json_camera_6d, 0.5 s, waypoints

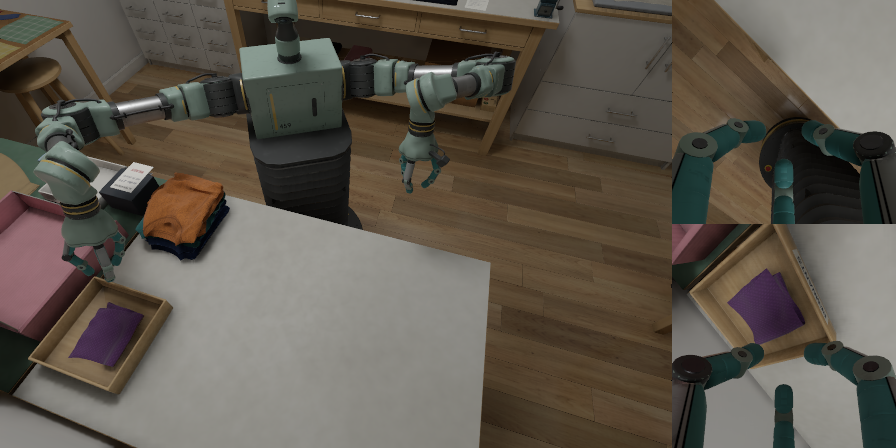R -510 98 765, -10 82 57, 97 -6 25, 42, tips 0 -29 147, 25 14 147, -25 14 147. L 208 -109 922, 5 74 67, -55 58 -60, 38, tips 0 27 147, 23 -14 146, -23 -14 147. Base. Camera 863, 0 -59 -81
{"right": {"position": [-0.510, 0.098, 0.765], "rotation": [-0.236, -0.571, 0.786, 0.967, -0.057, 0.249], "gripper": 0.042, "thumb": [0.000, -0.029, 0.147], "index": [0.025, 0.014, 0.147], "middle": [-0.025, 0.014, 0.147]}, "left": {"position": [0.208, -0.109, 0.922], "rotation": [0.836, 0.339, -0.431, -0.546, 0.580, -0.604], "gripper": 0.038, "thumb": [0.000, 0.027, 0.147], "index": [0.023, -0.014, 0.146], "middle": [-0.023, -0.014, 0.147]}, "base": [0.000, 0.000, 0.000]}

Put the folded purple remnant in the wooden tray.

{"right": {"position": [-0.497, 0.091, 0.762], "rotation": [-0.244, -0.577, 0.779, 0.965, -0.066, 0.253], "gripper": 0.049, "thumb": [0.000, -0.032, 0.147], "index": [0.028, 0.016, 0.147], "middle": [-0.028, 0.016, 0.147]}, "left": {"position": [0.208, -0.109, 0.922], "rotation": [0.836, 0.339, -0.431, -0.546, 0.580, -0.604], "gripper": 0.046, "thumb": [0.000, 0.032, 0.147], "index": [0.028, -0.016, 0.146], "middle": [-0.027, -0.016, 0.147]}, "base": [0.000, 0.000, 0.000]}
